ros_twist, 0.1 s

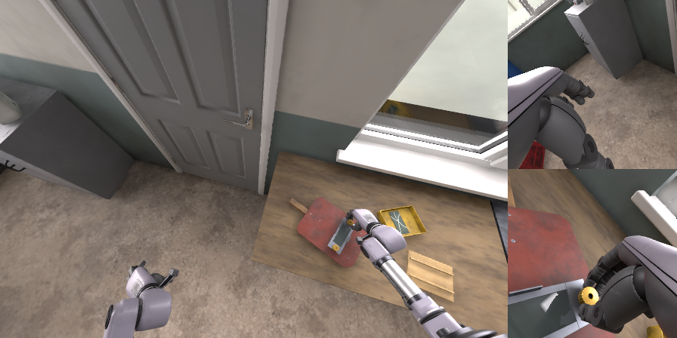R 285 -491 58, -1 0 -100, 98 -18 -1, 17, tips 14 29 124, 22 62 126, 5 61 125, -12 43 56, -28 40 50. L 294 325 179, 13 1 -99, -61 -79 -9, 96, tips 15 12 123, 26 -105 124, 5 -106 125, -16 -106 122, -40 -102 103. Base. Head -15 63. Camera 221 -16 953, 44 -12 -89, -26 -97 0

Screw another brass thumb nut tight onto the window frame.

right_twist: {linear: {x: 0.000, y: 0.000, z: 0.000}, angular: {x: -0.01, y: -0.02, z: -1.49}}
right_gripper: {position: 0.003}
right_thumb: {thumb_x: 0.000, thumb_y: 0.000, thumb_z: 0.000}
right_index: {index_x: 0.000, index_y: 0.000, index_z: 0.000}
right_middle: {middle_x: 0.000, middle_y: 0.000, middle_z: 0.000}
right_ring: {ring_x: 0.000, ring_y: 0.000, ring_z: 0.000}
right_little: {little_x: 0.000, little_y: 0.000, little_z: 0.000}
left_twist: {linear: {x: 0.000, y: 0.000, z: 0.000}, angular: {x: 0.00, y: 0.00, z: 0.00}}
left_gripper: {position: 0.096}
left_thumb: {thumb_x: 0.000, thumb_y: 0.000, thumb_z: 0.000}
left_index: {index_x: 0.000, index_y: 0.000, index_z: 0.000}
left_middle: {middle_x: 0.000, middle_y: 0.000, middle_z: 0.000}
left_ring: {ring_x: 0.000, ring_y: 0.000, ring_z: 0.000}
left_little: {little_x: 0.000, little_y: 0.000, little_z: 0.000}
cmd_vel: {linear: {x: 0.000, y: 0.000}, angular: {z: 0.00}}
head: {pan: 0.00, tilt: 0.00}
